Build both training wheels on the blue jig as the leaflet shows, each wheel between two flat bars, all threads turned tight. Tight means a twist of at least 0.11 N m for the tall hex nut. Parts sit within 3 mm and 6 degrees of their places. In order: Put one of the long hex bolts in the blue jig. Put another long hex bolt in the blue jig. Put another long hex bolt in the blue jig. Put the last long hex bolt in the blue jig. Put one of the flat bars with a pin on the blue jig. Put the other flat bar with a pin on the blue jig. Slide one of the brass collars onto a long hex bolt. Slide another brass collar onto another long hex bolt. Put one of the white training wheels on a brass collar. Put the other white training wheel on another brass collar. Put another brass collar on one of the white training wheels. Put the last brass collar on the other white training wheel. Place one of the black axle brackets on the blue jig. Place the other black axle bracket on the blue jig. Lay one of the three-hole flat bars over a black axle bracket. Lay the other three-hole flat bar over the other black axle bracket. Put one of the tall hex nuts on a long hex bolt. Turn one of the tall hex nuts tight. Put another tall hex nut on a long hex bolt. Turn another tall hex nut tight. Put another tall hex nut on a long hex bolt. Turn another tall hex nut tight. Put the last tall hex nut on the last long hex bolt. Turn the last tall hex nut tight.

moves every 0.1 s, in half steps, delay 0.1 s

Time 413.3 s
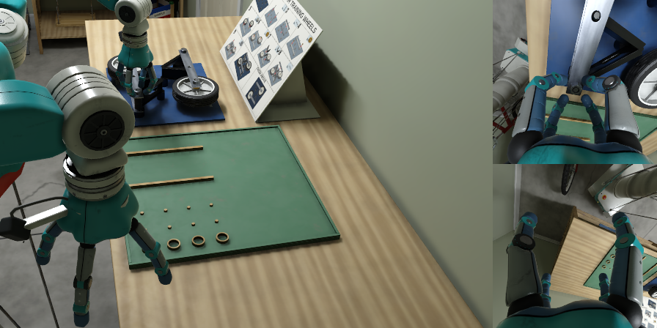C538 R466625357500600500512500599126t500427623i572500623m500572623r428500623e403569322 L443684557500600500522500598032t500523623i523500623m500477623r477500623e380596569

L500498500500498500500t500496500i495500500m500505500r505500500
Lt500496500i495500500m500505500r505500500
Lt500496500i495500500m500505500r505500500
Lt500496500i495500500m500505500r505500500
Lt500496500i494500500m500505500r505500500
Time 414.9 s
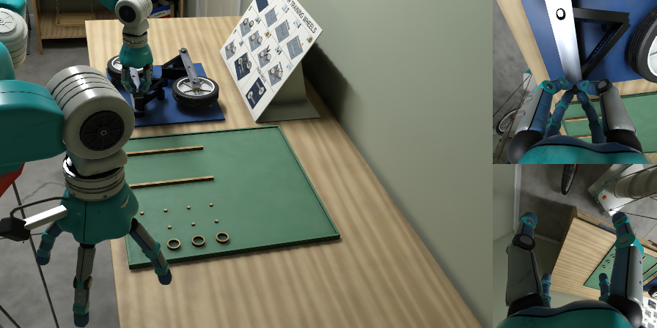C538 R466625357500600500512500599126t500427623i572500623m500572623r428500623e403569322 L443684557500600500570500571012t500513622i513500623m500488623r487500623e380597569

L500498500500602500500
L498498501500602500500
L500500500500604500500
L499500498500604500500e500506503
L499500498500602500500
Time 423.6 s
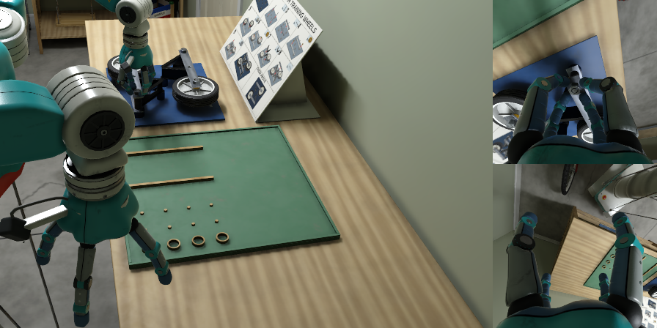C538 R466625357500600500512500599126t500427623i572500623m500572623r428500623e403569322 L443685557500600500421500438022t500518623i519500623m500482623r482500623e379600570

Lt500495500i495500500m500506500r505500500
Lt500494500i495500500m500506500r505500500
Lt500497500i495500500m500501499r501500500
Lt500500499i495500500
Lt500487492i484500490m500520488r518500489
Lt500476484i470500477m500535475r533500476
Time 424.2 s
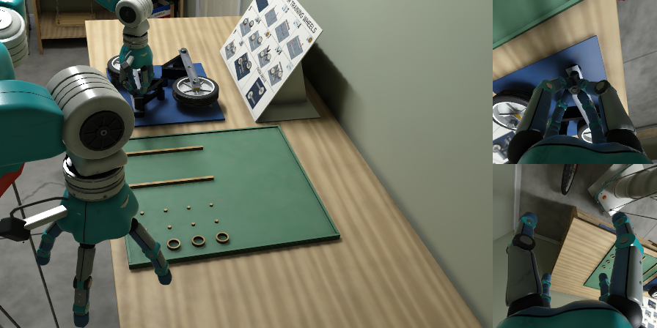C538 R466625357500600500512500599126t500427623i572500623m500572623r428500623e403569322 L443684557500600500421500438016t500514624i514500624m500485624r485500624e379600570

L498498501500502500500t500476484i470500476m500534475r533500475
L497498500500518500500t500477485i471500478m500533476r532500476
L497498500500538500500r531500477
L497500500500558500500t500477484i471500478m500534474r532500475
L497506500500570500500t500481486i471500477r531500475
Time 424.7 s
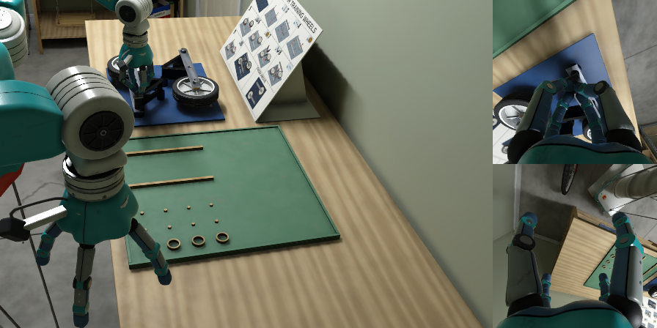C538 R466625356500600500512500599126t500427623i572500623m500572623r428500623e403569322 L443684557500600500414500449005t500508621i511500622m500489622r489500622e378600570

L497506500500564500500t500480486i470500476m500533473r532500474
L497506500498552501500
L497504500498530501500t500488491i478500484m500523482r524500483
Lt500499498i492500495m500508494r509500494
L497502500t500514502i510500501m500488500r490500500
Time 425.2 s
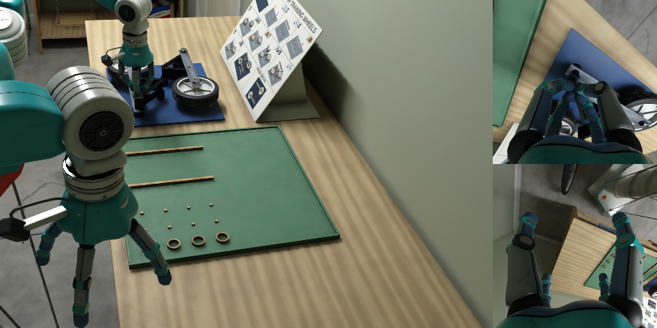C538 R466626357500600500512500599126t500427623i572500623m500572623r428500623e403569322 L443684557501600500400501494004t500508621i511500622m500490622r489500622e378599570

Lt500517503i513500502m500485501r487500501
Lt500518503i515500502m500483502r485500502
L500500500500502500500t500508502m500491502r491500502
L500498500t500501500i503500500m500498500r497500500
Lm500501500r501500500
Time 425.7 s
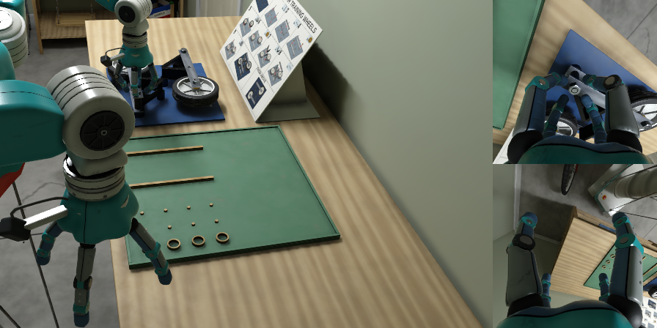C538 R466625357500600500512500599126t500427623i572500623m500572623r428500623e403569322 L443684557501600500400501496036t500525623i524500623m500476623r476500623e378599570

hold
Li499500500
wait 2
L500498500500480500500e497506502
L500498500500460500500
L498498501500442500500
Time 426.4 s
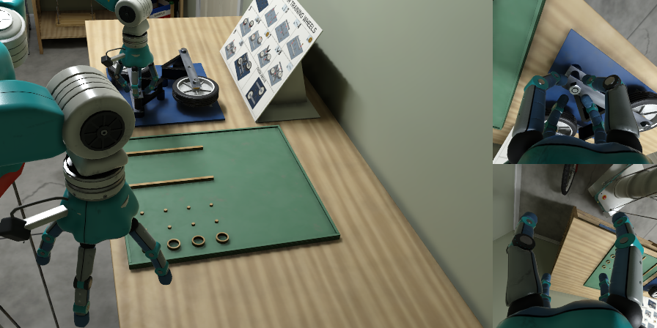C538 R466625357500600500512500599126t500427623i572500623m500572623r428500623e403569322 L443684557501600500400501491034t500524623i524500623m500476623r477500623e378600570

L498498501500432500500
L499498498500438500500
L499500498500450500500t500496500i496500500m500504500r504500500
L500500500500472500500t500495500m500505500r505500500
L498498501500490500500t500495500i496500500
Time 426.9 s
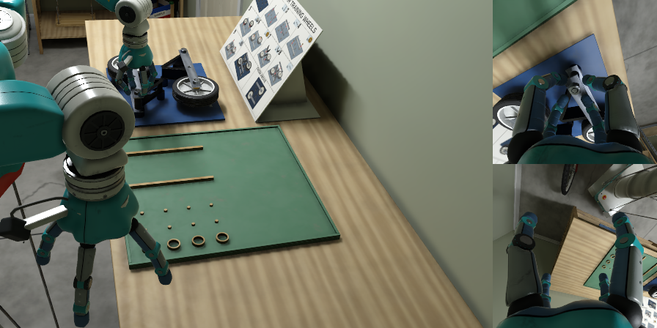C538 R466625357500600500512500599126t500427623i572500623m500572623r428500623e403569322 L443685557500600500419500441033t500523623i523500623m500477623r477500623e379599570

Lt500495500i495500500m500505500r505500500
Lt500495500m500505500r505500500
Lt500495500i495500500m500505500r505500500
Lt500495500i495500500m500505500r505500500
Lt500495500i495500500m500501500r505500500
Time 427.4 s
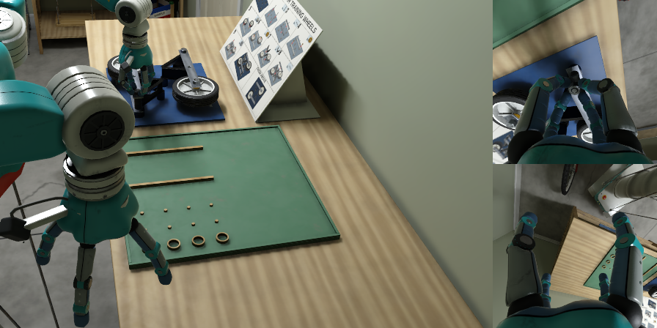C538 R466625357500600500512500599126t500427623i572500623m500572623r428500623e403569322 L443685557500600500422500438018t500515623i517500623m500484623r484500623e379599570

Lt500500499i495500500r505500500
Li495500500m500500499r500500499
Lt500487493i483500491m500520490r518500490
Lt500475485i469500476m500534476r532500475
L500500500500504500500t500474483i467500472m500535473r535500472
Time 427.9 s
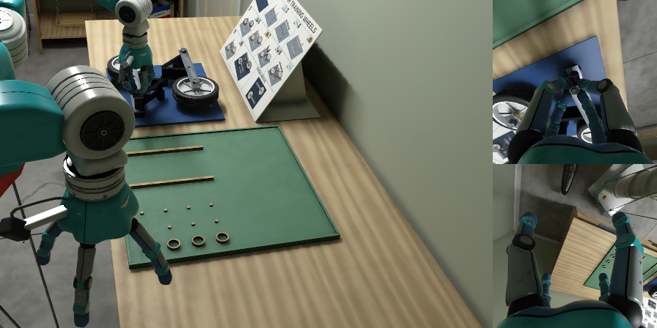C538 R466625357500600500512500599126t500427623i572500623m500572623r428500623e403569322 L443684557500600500422500438016t500514623i513500624m500485623r486500623e379599570

L498500501500520500500t500476484i469500474m500533474r533500473e501506502
L497504500500538500500t500481487i473500478m500529478r529500477
L498506501500558500500t500480486i472500477m500530477r530500476
L498506501500570500500t500479485i472500475m500531475r531500474
L498506501500566500500t500479484i471500474m500531474r532500473
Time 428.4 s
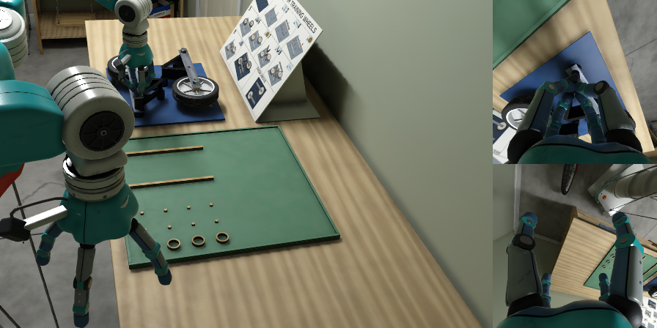C538 R466625356500600500512500599126t500427623i572500623m500572623r428500623e403569322 L443684557501600500409501459006t500508621i509500621m500489622r490500622e378600570

L498506501498552501500e504508502
L498504501500532503500t500487490i479500483m500523483r523500482
Lt500498498i493500495m500508495r508500495
L497502500500506500500t500513502i512500501m500489501r489500501
Lt500516503i514500502m500486502r486500502
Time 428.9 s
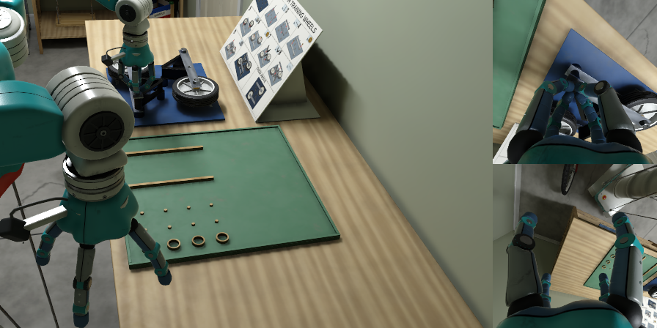C538 R466626357500600500512500599126t500427623i572500623m500572623r428500623e403569322 L443684557500600500400500494006t500509621i510500621m500489622r490500622e378600570

Lt500518503i516500502m500484502r483500502
L500500500t500509501i508500501m500490501r490500501
Lt500501500m500497500r497500500
Lm500501500
Li499500500
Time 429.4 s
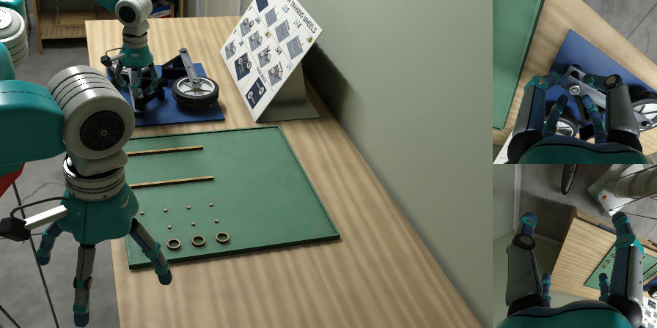C538 R466625357500600500512500599126t500427623i572500623m500572623r428500623e403569322 L443684557500600500400500496038t500526623i524500623m500475623r475500623e378600570

Lr501500500
hold
hold
L500496500500480500500
L500496500500460500500
L500498500500442500500
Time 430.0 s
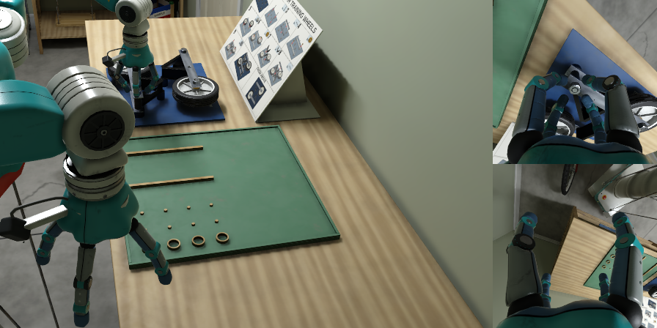C538 R466625357500600500512500599126t500427623i572500623m500572623r428500623e403569322 L443684557500600500401500486034t500524623i523500623m500476623r476500623e378600570

L498498501500432500500
L497500500500438500500
L499500498500450500500t500495500i497500500m500504500r504500500e498504501
L500500500500472500500i496500500m500505500r505500500
Lt500495500i496500500r505500500
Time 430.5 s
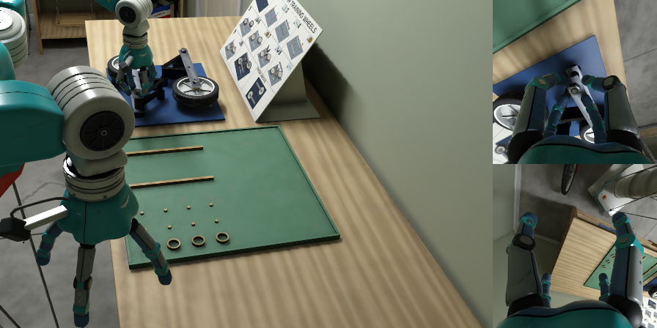C538 R466626357500600500512500599126t500427623i572500623m500572623r428500623e403569322 L443685557500600500421500439031t500522623i522500623m500478623r478500623e379600570

L498498501t500495500i496500500m500505500r505500500
L497498500500500500500t500495500i496500500m500505500r505500500
Lt500495500i496500500m500505500r505500500
Lt500495500i495500500m500505500r505500500
Lt500495500i495500500m500505500r506500500
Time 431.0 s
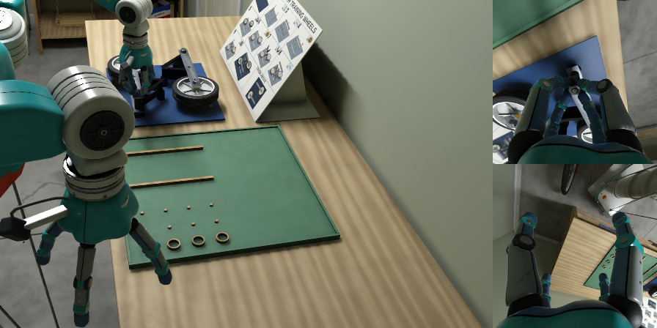C538 R466625357500600500512500599126t500427623i572500623m500572623r428500623e403569322 L443685557500600500421500438016t500514623i517500623m500484623r484500624e379600570

Lt500499500i495500500m500501500r500500499
Lt500493496i491500496m500510495r510500495
Lt500481488i475500483m500527482r527500482
Lt500472479i465500469m500537468r538500468
L500496500500502500500t500478485i471500478m500532476r532500476
L501496502502518499500t500477483i469500475m500535471r534500472
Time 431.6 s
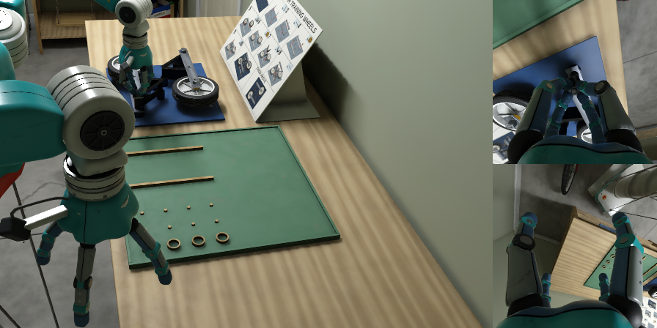C538 R466625357500600500512500599126t500427623i572500623m500572623r428500623e403569322 L443685557500600500421500438011t500510622i512500622m500486623r487500623e379600570

L501502502500538500500t500481484i467500471m500535469r534500469
L500504503500560500500t500478481i465500466m500537464r537500464
L498506501500572500500i466500467r538500464
L497506502498566501500
L497506502497552502500t500485485i467500468m500535466r537500465
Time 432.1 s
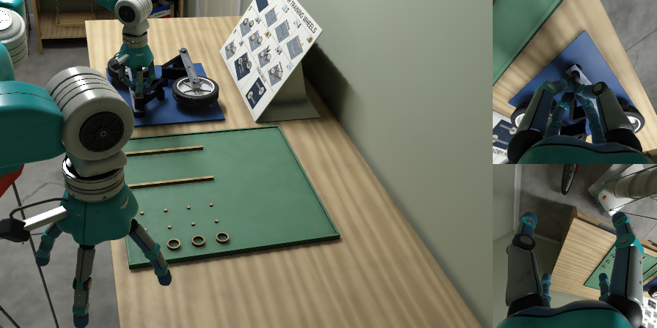C538 R466626356500600500512500599126t500427623i572500623m500572623r428500623e403569322 L443684557501600501404501472000t500499616i510500621m500490621r488500622e378600570

L494504499498530501500t500496494i475500479m500526478r528500477
L493502498t500508504i490500494m500509494r511500493e497506502
Lt500524509i511500502m500487502r489500501
Lt500525509i514500502m500484503r486500502
Li517500503m500482503r484500503
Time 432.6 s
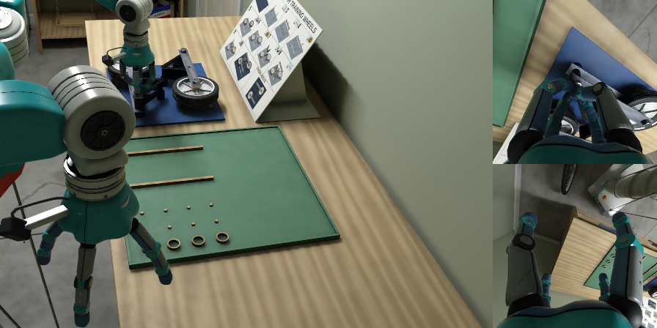C538 R466625357500600500512500599126t500427623i572500623m500572623r428500623e403569322 L444684557501600500400501495000t500503616i511500621m500491620r489500621e378600570

Lt500514505i510500502m500489502r489500502
L498500501500502500500t500504501i503500500m500497500r497500500
Li499500500
hold
L500496500m500501500r501500500
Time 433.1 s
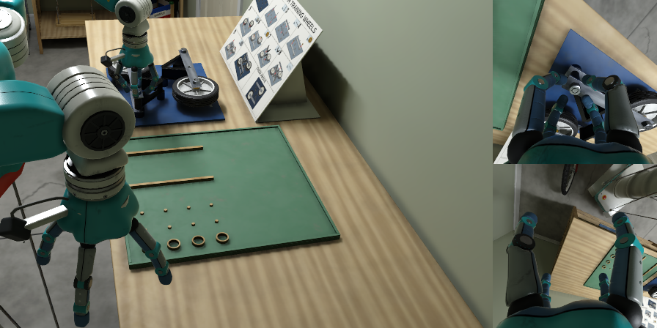C538 R466625357500600500512500599126t500427623i572500623m500572623r428500623e403569322 L443684557501600500400501496034t500523623i524500623m500476623r476500623e378600570

hold
hold
L498498501500480500500
L498498501500460500500
L500498500500442500500
L500498500500432500500
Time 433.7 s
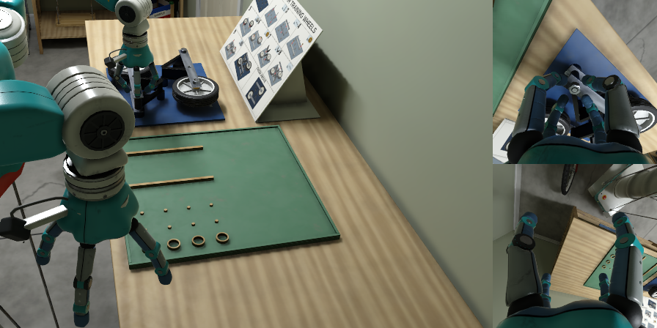C538 R466625357500600500512500599126t500427623i572500623m500572623r428500623e403569322 L443684557501600500403500477034t500523623i524500623m500476623r476500623e378600570

L498500501500438500500
L498500501500450500500t500496500i496500500m500504500r504500500e498502501
L498498501500472500500t500495500i495500500m500505500
L500498500500490500500i495500500r504500500
Lt500495500i495500500m500505500r505500500
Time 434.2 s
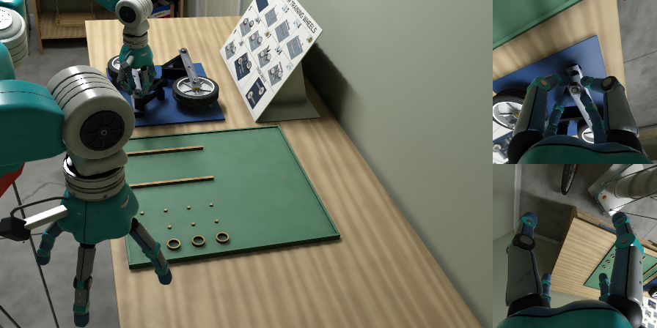C538 R466625357500600500512500599126t500427623i572500623m500572623r428500623e403569322 L443684557500600500421500438027t500520623i520500623m500479623r479500623e379600570

Lt500495500i495500500m500505500r505500500
Lt500495500i495500500m500505500r505500500
Lt500495500i494500500m500505500r505500500
Lt500495500i494500500m500505500r505500500
Lt500501500i499500500m500505500r500500499
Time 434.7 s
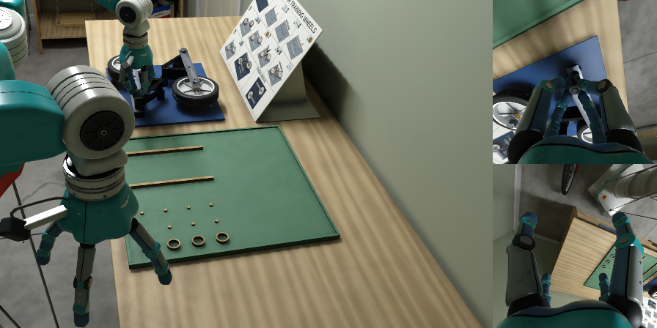C538 R466625357500600500512500599126t500427623i572500623m500572623r428500623e403569322 L443685557500600500422500438015t500514623i515500624m500485623r484500624e379600570

Lt500493496i489500494m500510495r510500495
Lt500481488i473500481m500526482r527500482
Lt500471478i461500465m500537466r538500467
L497498500500504500500t500470476i460500461m500538462r540500463
L498498501500520500500i461500463m500537464r539500465
L497504500500538500500t500476480i465500465
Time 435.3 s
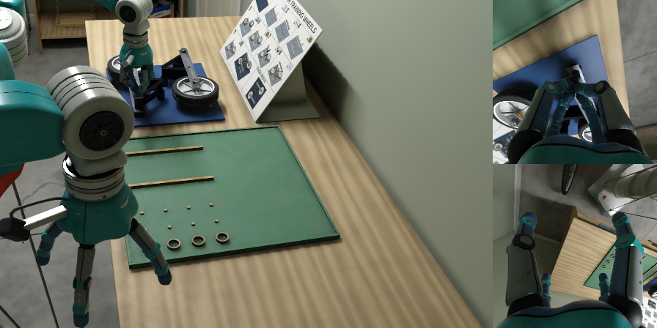C538 R466625356500600500512500599126t500427623i572500623m500572623r428500623e403569322 L443684557501600500420501440004t500508620i509500621m500491621r488500621e379600570

L497504500500558500500
L497506500500570500500
L497506500500566503500e502506503
L497506500500554503500t500476480i465500465m500535466r536500466
L497504502498534501500t500484488i474500478m500527478r528500478
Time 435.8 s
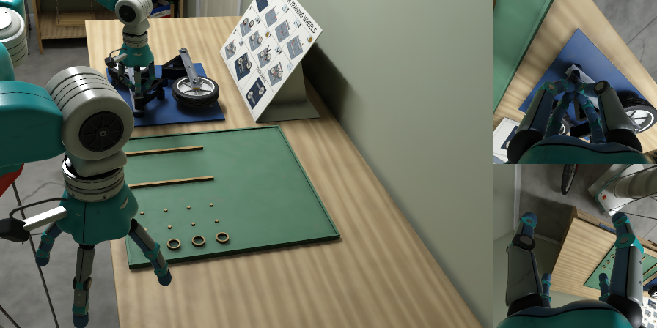C538 R466626356500600500512500599126t500427623i572500623m500572623r428500623e403569322 L443684557501600500401501485006t500509621i508500621m500490622r488500622e378600570

L497502502t500496497i492500494m500510494r512500493
L498502504501506502500t500513501i534500518m500489501r491500500
Lt500515502i538500521m500486502r488500501
L496502505t500517502m500483502r487500501
Lt500508502i515500505m500490502r492500502
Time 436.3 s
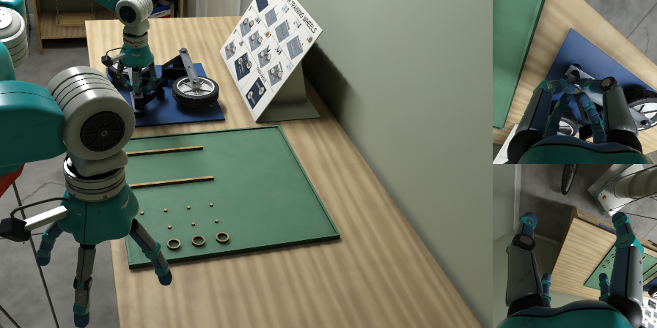C538 R466626357500600500512500599126t500427623i572500623m500572623r428500623e403569322 L443684557500600500400500495025t500520622i510500619m500482622r481500622e378600570

Lt500502501i515500505m500497501r498500501
Lt500499500i505500501m500501500
Lt500498500
hold
hold
L500478500
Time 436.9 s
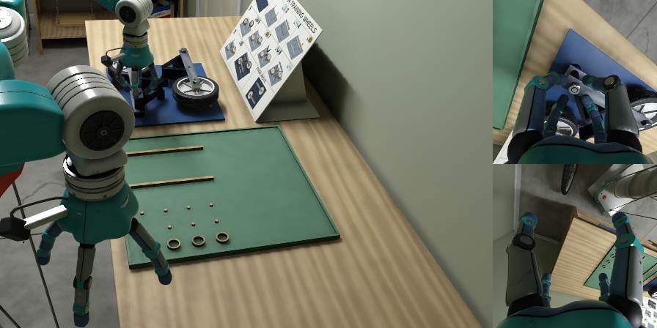C538 R466625357500600500512500599126t500427623i572500623m500572623r428500623e403569322 L443684557500600500400500496034t500523623i524500623m500476623r476500623e378600570

L500458500499496498500t500504500i504500500m500496500r496500500
L497450500500480500500t500513500i512500500m500488500r488500500
L497450500500462500500t500520500i520500500m500480500r480500500
L500452500500446500500t500525500i526500500m500474500r474500500
L500456500500434500500t500523500i524500500m500476500r476500500e489502498
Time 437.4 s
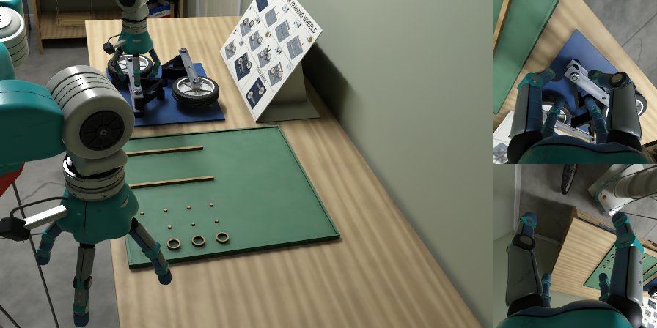C538 R466625357500600500512500599126t500427623i572500623m500572623r428500623e403569322 L443674557501600500403501477061t500538624i536500623m500464624r464500624e375599569

L497458500500428500500r483500499e489502498
L498458501500426500500e490498497
L500458500500426500500e495494496
L500458500500428500500e498494497
L500458500500428500500e496494498
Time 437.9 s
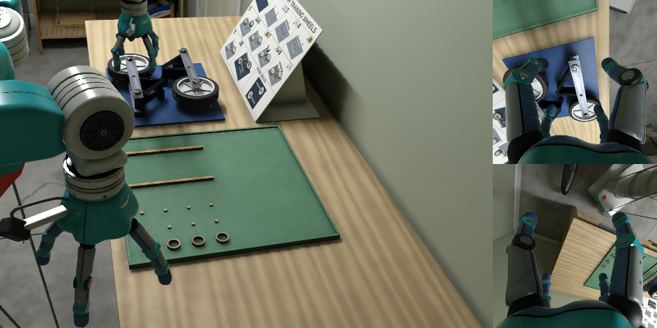C538 R466626357500600500512500599126t500427623i572500623m500572623r428500623e403569322 L443663557500600500438500422100t500557624i556500623m500444624r443500623e372599568

L500460500500430500500e496494498
L499466498499440498500e498496497
L497474500500456500500
L498484501500476500500
hold
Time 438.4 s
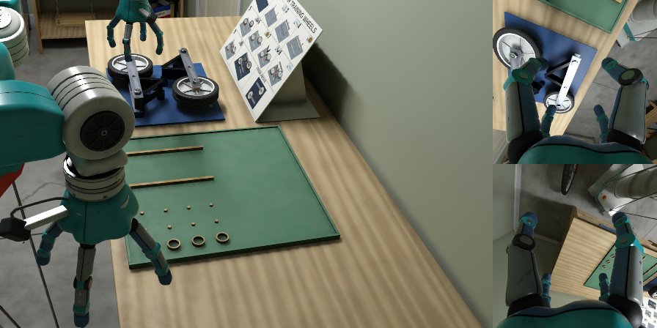C538 R466626357500600500512500599126t500427623i572500623m500572623r428500623e403569322 L443654557500600500486500401100t500557624i557500623m500444624r443500623e371597568

hold
hold
hold
hold
hold
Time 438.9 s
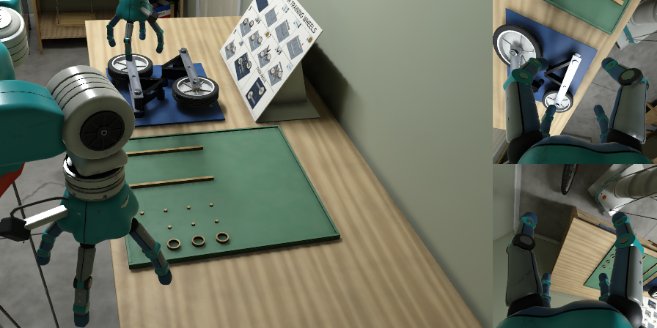C538 R466625357500600500512500599126t500427623i572500623m500572623r428500623e403569322 L443654557501600500487500401100t500557624i557500623m500444624r443500623e371597567

hold
hold
hold
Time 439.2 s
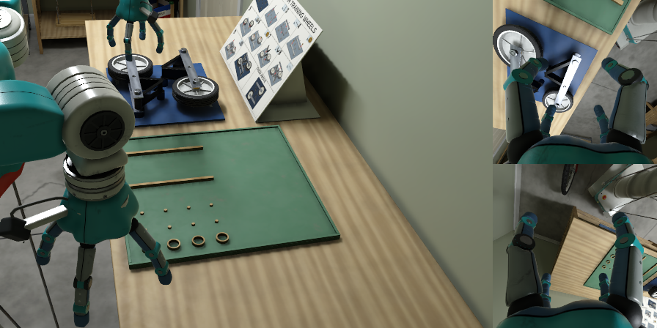C538 R466625357500600500512500599126t500427623i572500623m500572623r428500623e403569322 L443654557500600500487500401100t500557624i557500623m500444624r443500623e371597567

hold
hold
hold
hold
hold
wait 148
done
